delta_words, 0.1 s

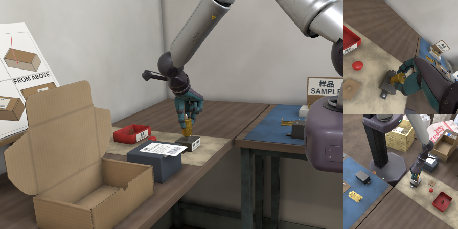R 28 345 1204, -1 100 0, 47 0 88, 24, tips 16 27 124, 23 65 125, 6 66 124, -10 43 56, -22 42 51. Base. Camera 431, -1 25 97, 100 6 0

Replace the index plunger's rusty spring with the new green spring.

R right 1 down 1 near 2 cw 37 close 15t503528490i499491497m499490496r500499500l500500500 B500500500
